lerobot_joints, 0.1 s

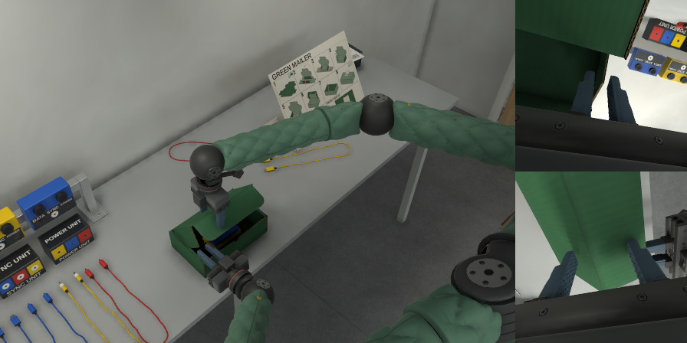R joints 84 -12 -85 64 81 -92 -14, 764 384 190, 2 0 -100, -100 2 -2, 65. L joints 70 76 -107 122 -42 -57 124, 727 445 115, 100 3 -4, -3 100 -5, 18. Torso joints 685. Base. Camera -4 925 1296, 52 -48 -71, -68 -73 0
{"right_j1.pos": 84.4, "right_j2.pos": -11.6, "right_j3.pos": -85.3, "right_j4.pos": 64.1, "right_j5.pos": 81.2, "right_j6.pos": -92.2, "right_j7.pos": -13.6, "right_grip.pos": 59, "left_j1.pos": 70.5, "left_j2.pos": 76.4, "left_j3.pos": -106.9, "left_j4.pos": 122.1, "left_j5.pos": -41.6, "left_j6.pos": -57.5, "left_j7.pos": 123.6, "left_grip.pos": 16, "t1.pos": 685.0, "forward.pos": 0.0, "left.pos": 0.0, "turn_left.pos": 0.0}

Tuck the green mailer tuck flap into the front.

{"right_j1.pos": 84.3, "right_j2.pos": -11.7, "right_j3.pos": -85.3, "right_j4.pos": 63.9, "right_j5.pos": 81.2, "right_j6.pos": -92.1, "right_j7.pos": -13.7, "right_grip.pos": 59, "left_j1.pos": 70.4, "left_j2.pos": 76.3, "left_j3.pos": -106.8, "left_j4.pos": 121.9, "left_j5.pos": -41.6, "left_j6.pos": -57.5, "left_j7.pos": 123.7, "left_grip.pos": 16, "t1.pos": 684.9, "forward.pos": 0.0, "left.pos": 0.0, "turn_left.pos": 0.0}
